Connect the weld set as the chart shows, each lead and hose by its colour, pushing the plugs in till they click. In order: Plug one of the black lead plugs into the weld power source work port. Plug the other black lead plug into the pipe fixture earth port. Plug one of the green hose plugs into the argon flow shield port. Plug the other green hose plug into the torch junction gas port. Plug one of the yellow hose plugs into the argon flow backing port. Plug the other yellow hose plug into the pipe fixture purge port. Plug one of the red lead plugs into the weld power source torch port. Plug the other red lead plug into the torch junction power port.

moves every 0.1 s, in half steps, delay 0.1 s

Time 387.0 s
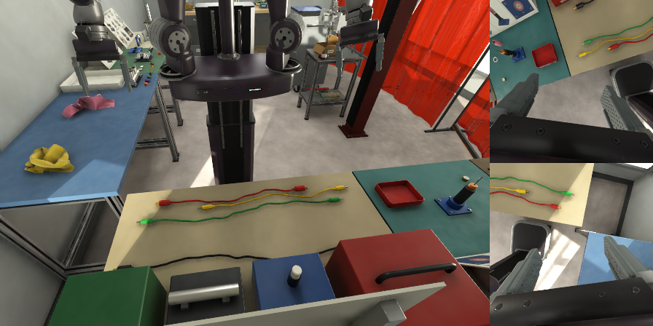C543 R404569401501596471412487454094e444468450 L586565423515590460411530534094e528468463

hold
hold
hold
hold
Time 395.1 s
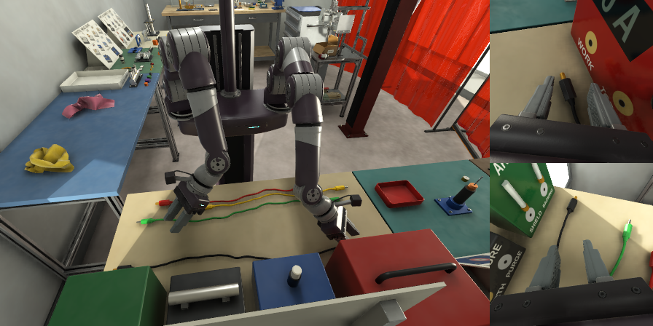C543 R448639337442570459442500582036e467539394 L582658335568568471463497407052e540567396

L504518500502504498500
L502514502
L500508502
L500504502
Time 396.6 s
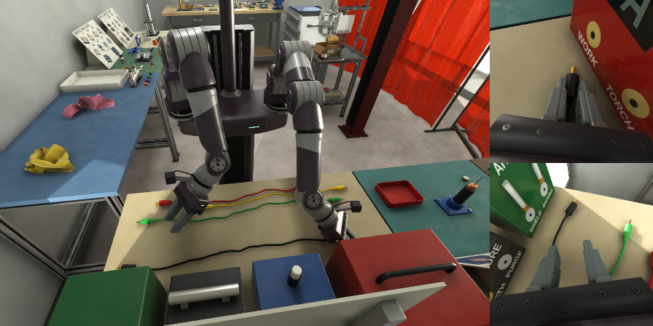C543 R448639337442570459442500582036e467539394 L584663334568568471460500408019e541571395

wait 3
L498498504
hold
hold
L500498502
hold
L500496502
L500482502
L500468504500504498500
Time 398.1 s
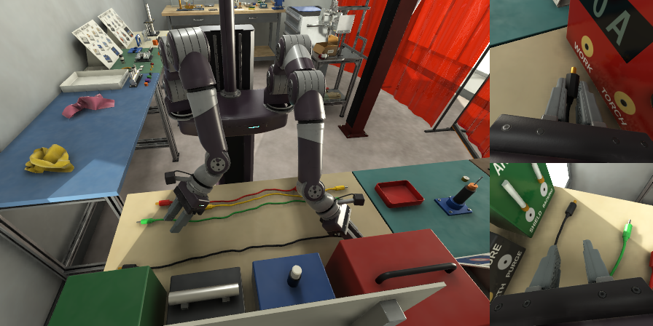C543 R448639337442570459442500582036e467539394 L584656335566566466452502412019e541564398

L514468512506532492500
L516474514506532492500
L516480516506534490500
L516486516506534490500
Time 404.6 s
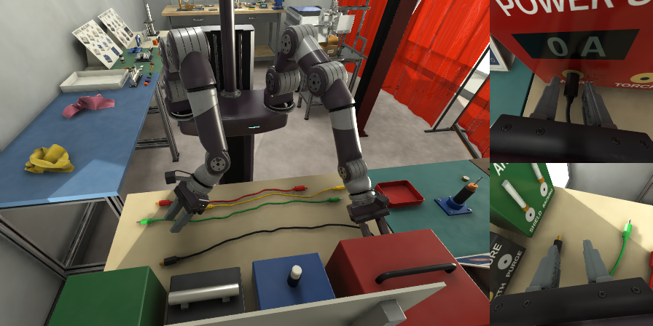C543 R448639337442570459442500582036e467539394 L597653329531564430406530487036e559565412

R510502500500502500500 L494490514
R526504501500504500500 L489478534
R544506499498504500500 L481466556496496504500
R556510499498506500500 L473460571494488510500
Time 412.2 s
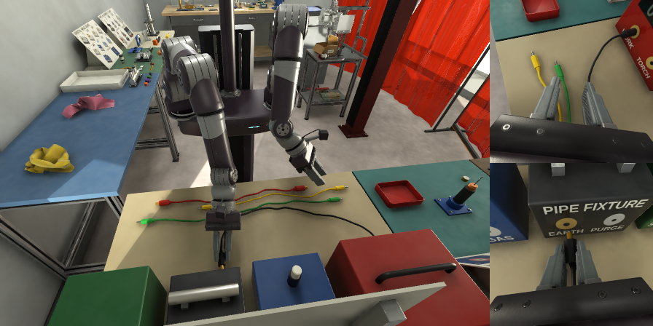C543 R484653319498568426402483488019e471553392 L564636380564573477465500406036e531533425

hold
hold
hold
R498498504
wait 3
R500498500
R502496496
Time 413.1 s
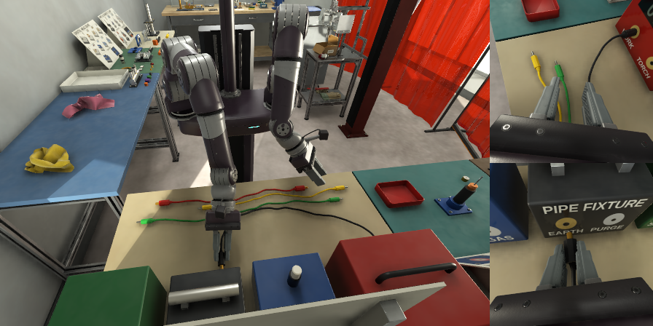C543 R484653319498568426402483488019e471553392 L564636380564573477465500406036e531533425

R504496494
R504496494
R502496496498498500500
R500496494
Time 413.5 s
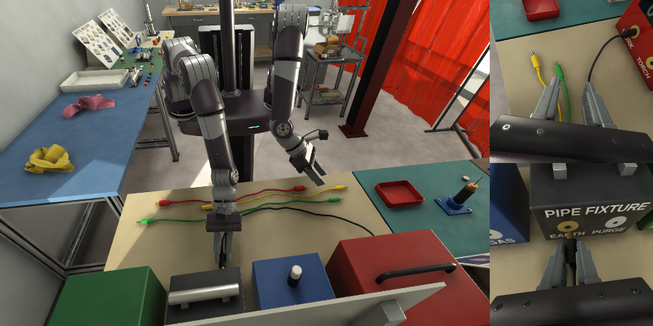C543 R485652318497568426402483488019e471553391 L564636380564573477465500406036e531533425

R500496492
R502498492
R500498492
R500498492
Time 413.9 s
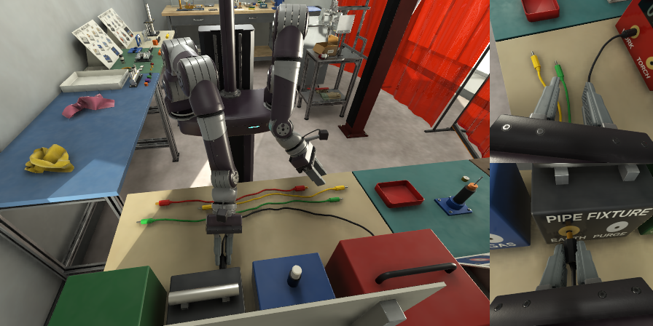C543 R485652316498567426402483487019e471554390 L564636380564573477465500406036e531533425

R500498492
R500496490500500500500
R500496488
R500498486
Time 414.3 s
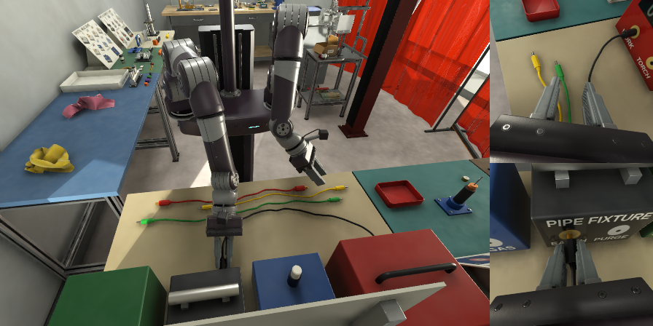C543 R485652314498567426402483487019e471554390 L564636380564573477465500406036e531533425

R502498486
R502498486
R502498482
R502498478
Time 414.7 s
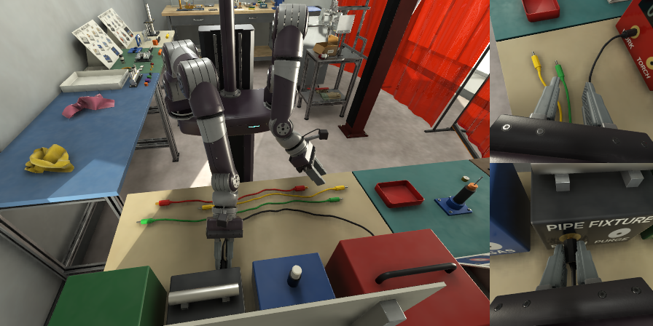C543 R485652313498568427402483487019e471555389 L564636380564573476465500406036e531533425

R502498478
hold
R500496486
R500496492
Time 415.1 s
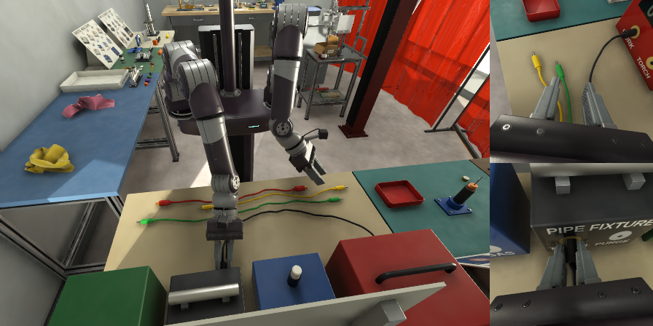C543 R485652312498568427402483487019e471555388 L564636380564573476465500406036e531533425

R500496496
R500496502
R500496506
R498496508
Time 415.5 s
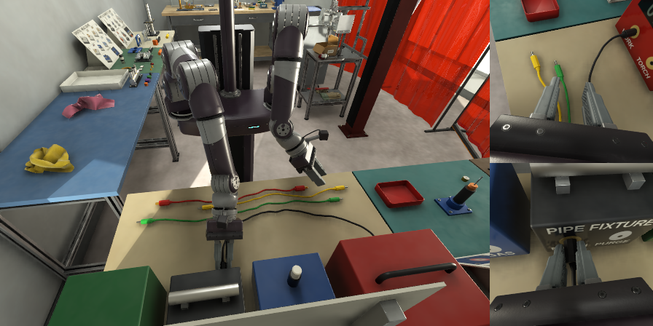C543 R485652312498568426402483487019e471555389 L564636379564573477465500406036e531533425

hold
hold
R500496504
hold
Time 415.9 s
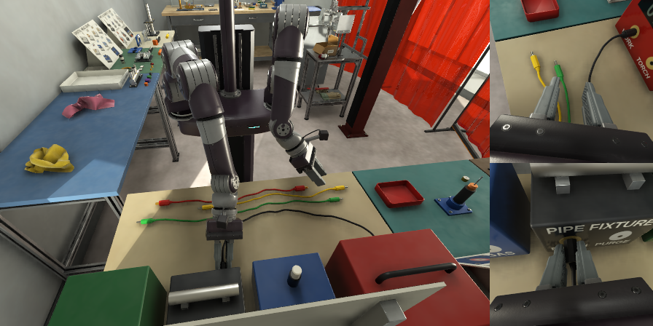C543 R485652312498567426402483487019e471555389 L564636379564573477465500406036e531533425

hold
hold
R498496504500500500517
hold
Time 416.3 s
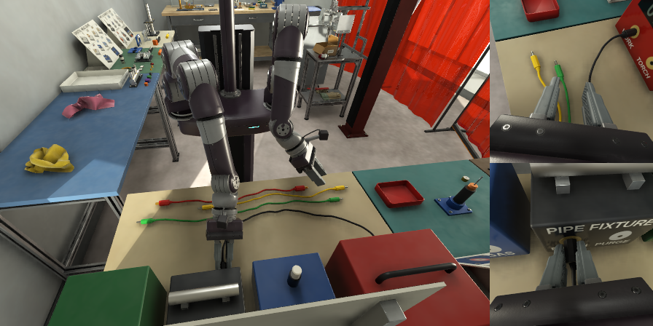C543 R485652312498567426402483487019e471555389 L564636380564573477465500406036e531533425

hold
hold
R500498504
R494488518
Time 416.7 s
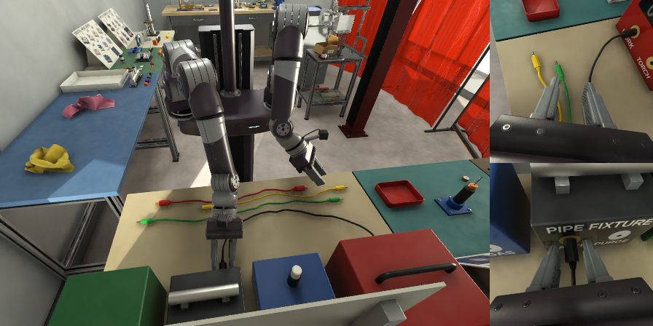C543 R485652312498567426402483487036e471555389 L564636380564573477465500406036e531533425

R487476534500502500500
R479470542498512498500
R471474541498524498500
R463478541498532498500
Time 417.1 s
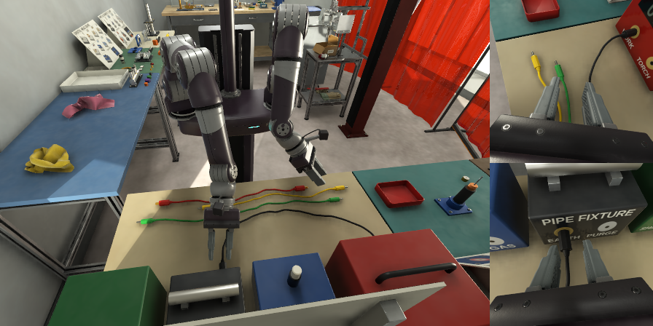C543 R483648318496567426402484491036e470550393 L564636380564573477465500406036e531533425

R457480541500536496500
R453484543500538496500
R449486545498538498500
R445488547498540498500
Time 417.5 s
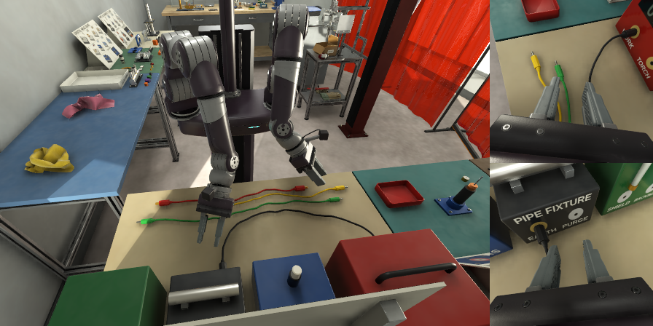C543 R473644328478567429403487518036e471544397 L564636380564573477465500406036e531533425

R441490547498540498500
R441492545498540498500
R439494545498538496500
R437498545498538496500
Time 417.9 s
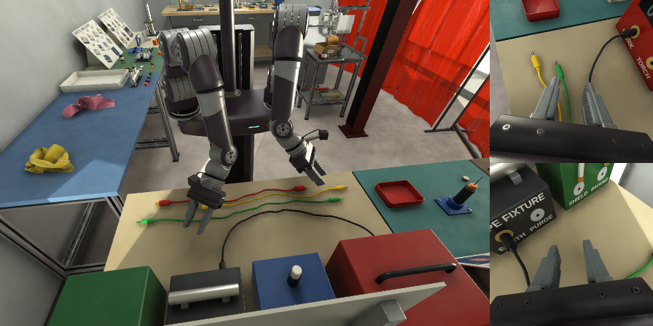C543 R463642336463567435410490542036e470541399 L564636380564573477465500406036e531533425

R437500545498540498500
R439502545500540498500
R441504543500540496500
R443506539498540496500
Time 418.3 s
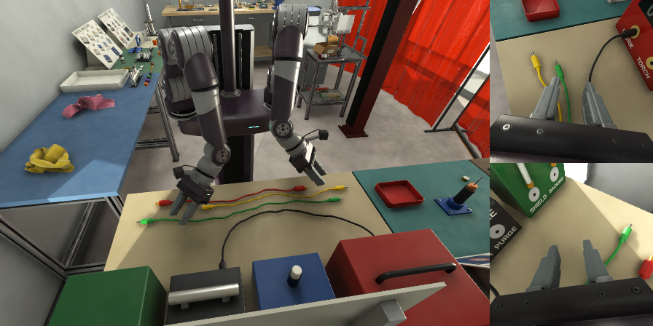C543 R450643345449568447424493565036e468540399 L564636380564573477465500406036e531533425

R447508537498538496500
R449512535498538498500
R453514533500538498500
R459516529500538496500
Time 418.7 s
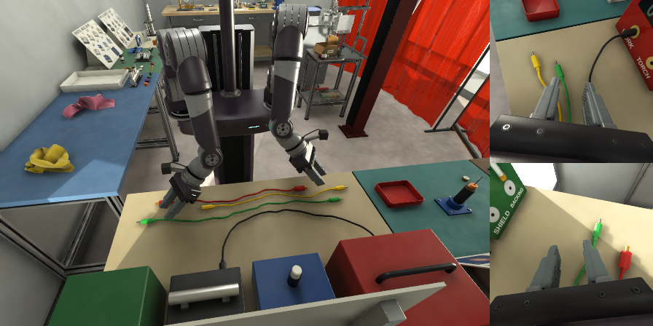C543 R437645353437569465448497586036e465541397 L564636380564573477465500406036e531533425

R466516525498538496500
R470518521498538496500
R478520516498536496500
R486518512498528498500
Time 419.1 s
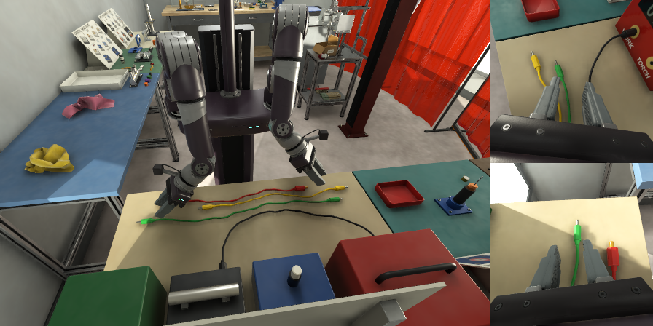C543 R430649358432571482474499597036e462544393 L564636380564573477465500406036e531533425

R492512508498520498500
R496506506500512498500
hold
hold
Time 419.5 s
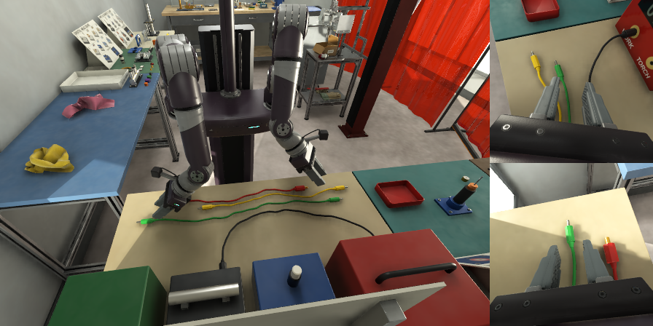C543 R428652359431572491487500599036e461547390 L564636380564573477465500406036e531533425

hold
hold
L500498502
R502498500
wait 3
R488502500500500500492
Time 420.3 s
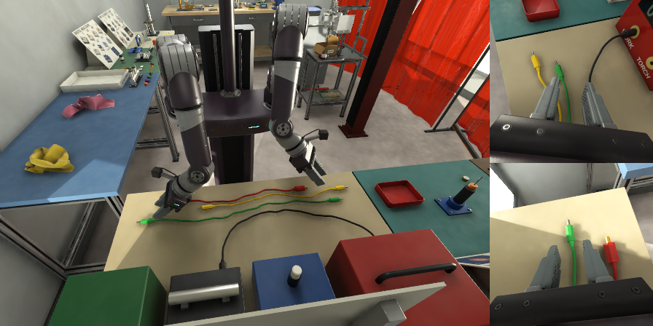C543 R429652359431572491487500599036e461547390 L564636380564573477465500406036e531533425

R478508500
R468514497
R462518495
R464524495498500502500
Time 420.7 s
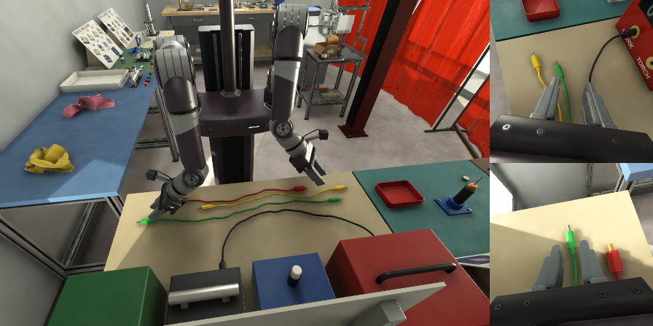C543 R424655358431572491487499599028e458548388 L564636380564573477465500406036e531533425

R470526495
R480526498
R488524500
R494520502
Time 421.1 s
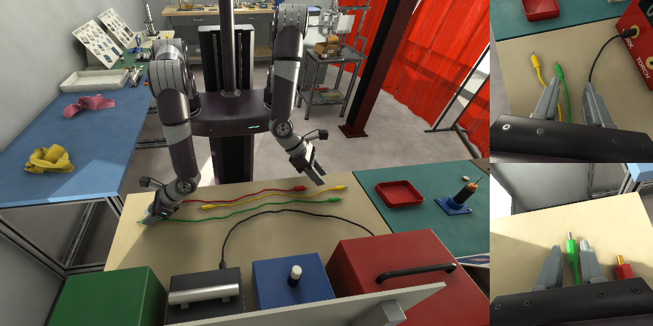C543 R418661357431572491487500599028e454554385 L564636380564573477465500406036e531533425

R498514502
R500508502
hold
hold
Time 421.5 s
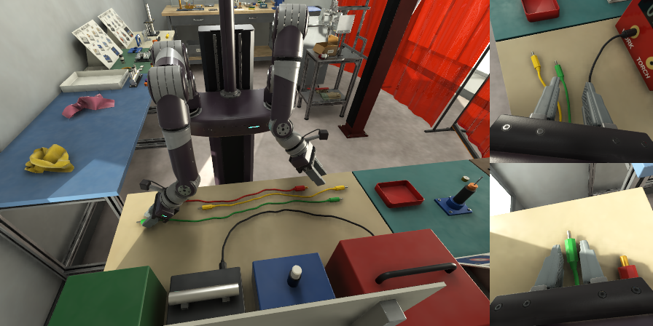C543 R417663357430571491487500599028e454557384 L564636380564573477465500406036e531533425

hold
R500502502500500498472
hold
hold
hold
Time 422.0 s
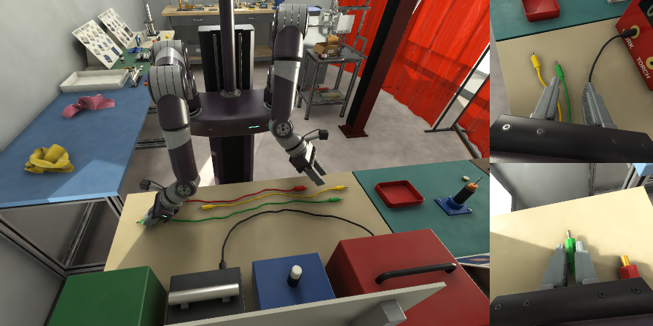C543 R417663356431572490487501599015e454557384 L564636380564573477465500406036e531533425

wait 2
R500486502502498500500
R502470500502494502500
R502464494502486504500
R502466490504476504500
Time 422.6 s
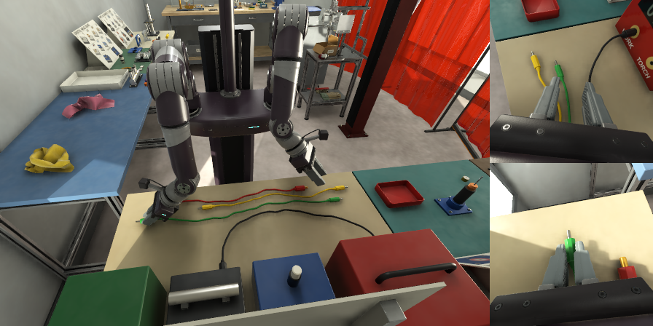C543 R417661356431572490486500599015e454554385 L564636380564573477465500406036e531533425

R504468484504468504500
R508468478504464506500
R511472474506464508500
R511476472506464506500
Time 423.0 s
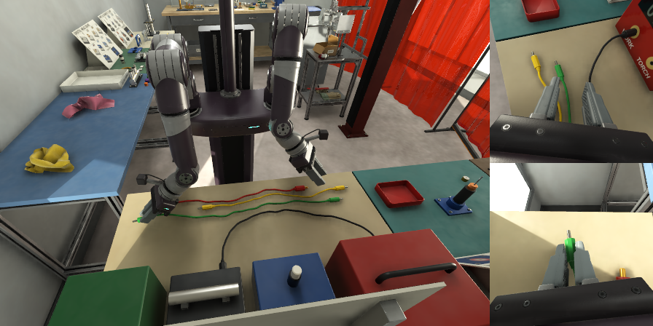C543 R418654353432570479467497594015e454548389 L564636380564573477465500406036e531533425

R513478468504462506500
R515482466504462506500
R517486464504462506500
R517488462504462506500
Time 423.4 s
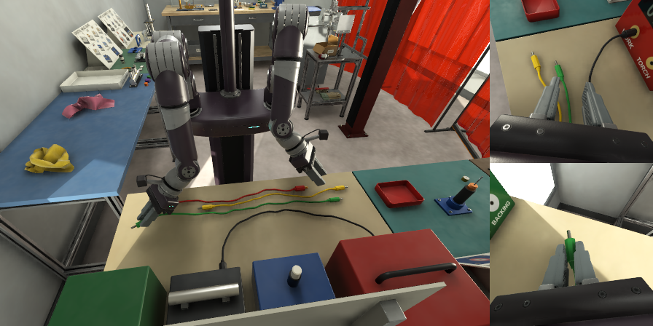C543 R421649347436567463443491582015e454545392 L564636380564573477465500406036e531533425

R517490462504462506500
R517494460504462506500
R517498460504464504500
R519498458504464504500
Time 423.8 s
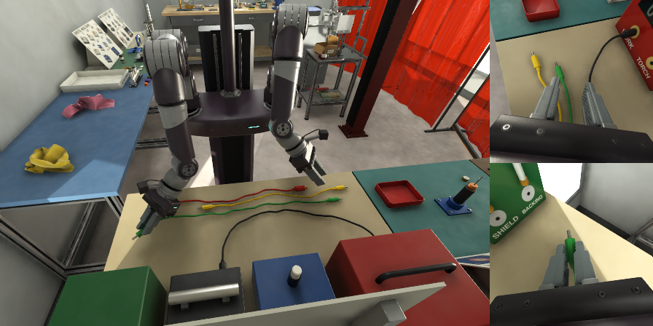C543 R425647337446566447421484559015e452545392 L564636380564573477465500406036e531533425

R519500458504462506500e486504490
R519502460504462506500
R519506460506462504500
R517508462506462506500
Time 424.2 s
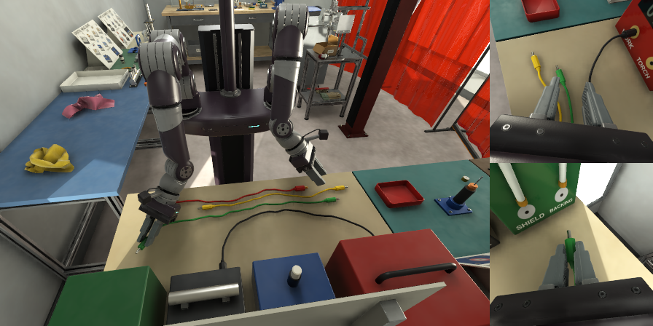C543 R428648329457566438410478539015e450546391 L564636380564573477465500406036e531532425

R517508464504462506500
R517508466504462504500
R515508468504464504500
R513510472504468504500
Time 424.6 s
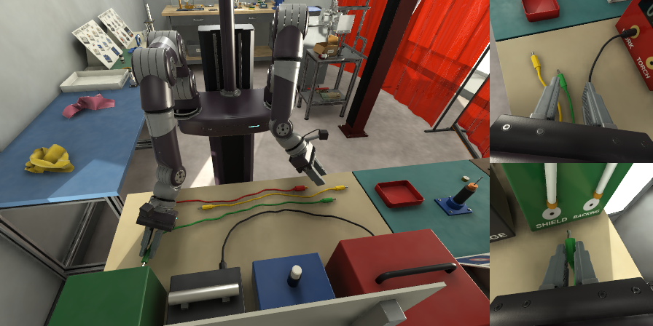C543 R432650320473567431405473511015e446548389 L564636380564573477465500406036e531532425

R510510476502474502500
R506506482502482502500
R502504490
hold
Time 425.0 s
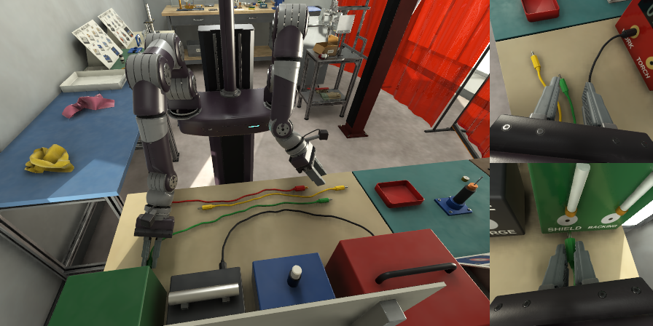C543 R435652314486568428406469489015e442551387 L564636380564573477465500406036e531532425

hold
hold
hold
R500496500
R500494498
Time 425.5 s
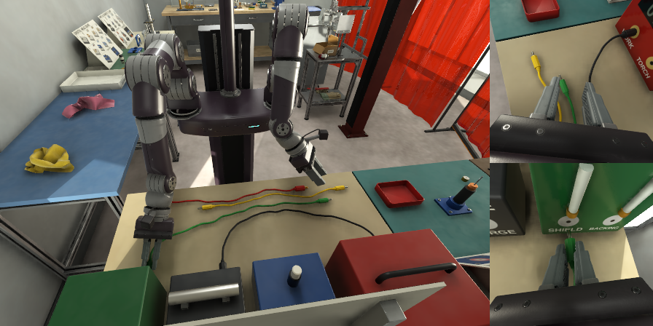C543 R435653313487568428406469488015e442552387 L564636380564573477465500406036e531532425

R500494496
R500494494
R500496494
R500496494
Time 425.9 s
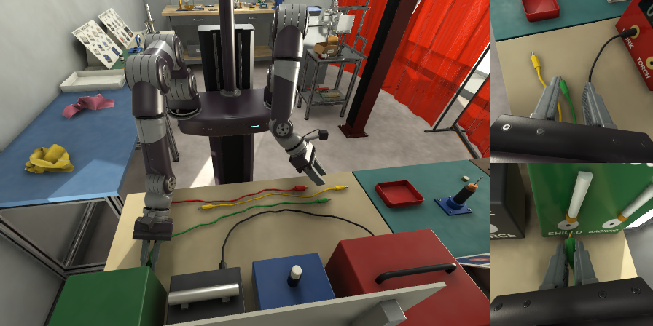C543 R435652312487568428406469488015e442551387 L564636380564573477465500406036e531532425

R500498492
R500498492
R502498492
R502496490
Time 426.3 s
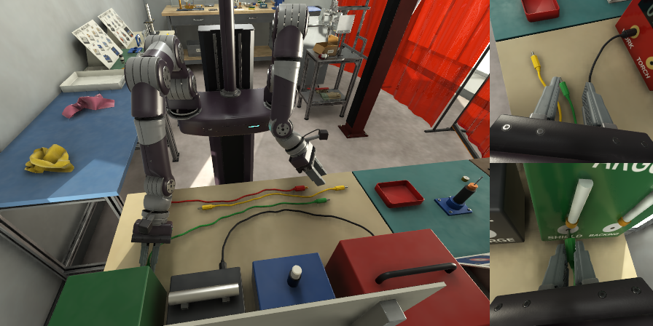C543 R435652310487568428406469488015e442552386 L564636380564573477465500406036e531532425

R502496490
R502496490
R502496488
R502496484
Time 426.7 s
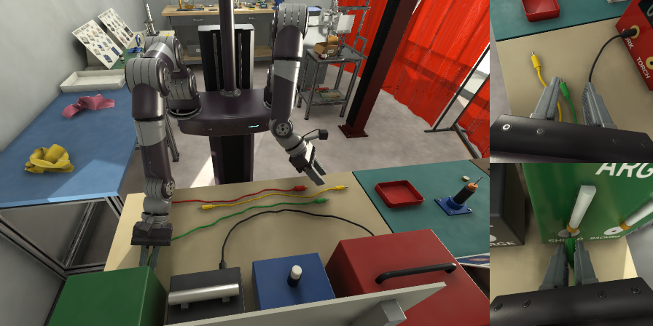C543 R435652308487569429406469488015e442553385 L564636380564573476465500406036e531532425

R502496482
R502496484
R502496482
R502496478496498500500
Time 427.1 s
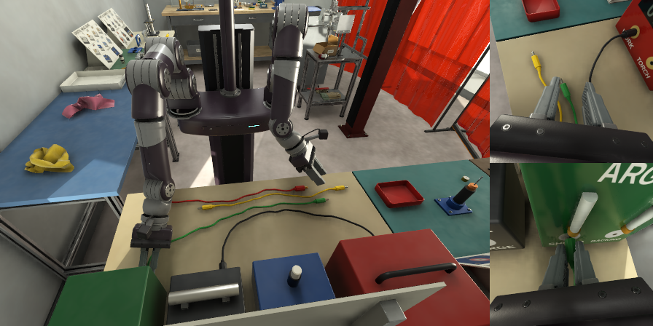C543 R435652307486569429406469488015e443553384 L564636380564573476465500406036e531533425

R502496476
hold
R500496488
R500494492
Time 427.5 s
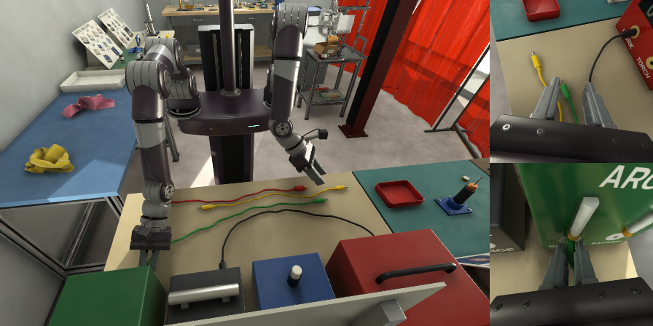C543 R435652306487569429406469488015e443554384 L564636380564573476465500406036e531533425

R500494496
R500494502
R500494506
R500494508
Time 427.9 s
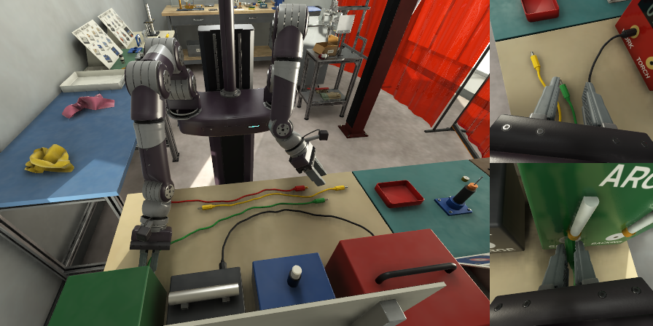C543 R435652306487569428406469488015e443554384 L564636379564573477465500406036e531533425

hold
hold
R500496504
hold
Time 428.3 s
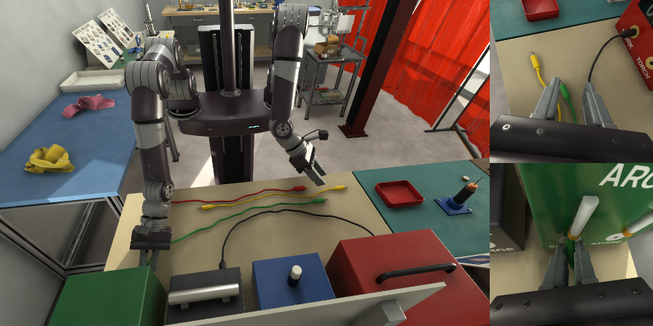C543 R435652306487568428406469488015e442554385 L564636379564573477465500406036e531532425

hold
hold
R500498502
hold
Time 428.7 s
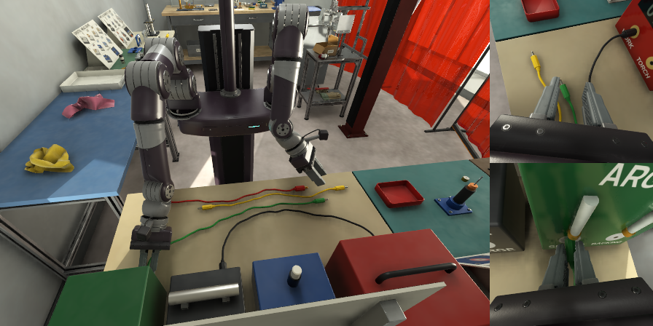C543 R435652306487568428406469488015e442554385 L564636380564573477465500406036e531532425

hold
hold
R500498502500500500521
hold
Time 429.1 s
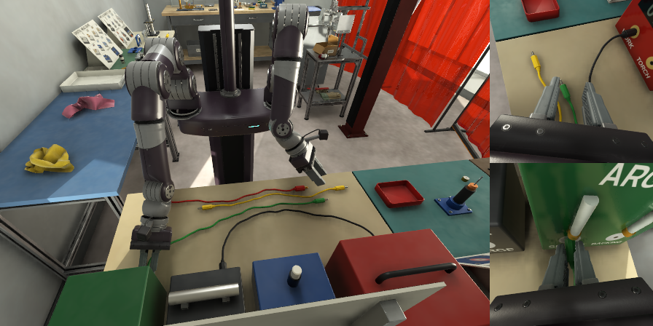C543 R435652306487568428406469488015e442554384 L564636380564573477465500406036e531532425

hold
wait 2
R500488516 L498500502500496500500
R497474532 L496502500500490500500
R495462546498508498500 L492508498500482500500
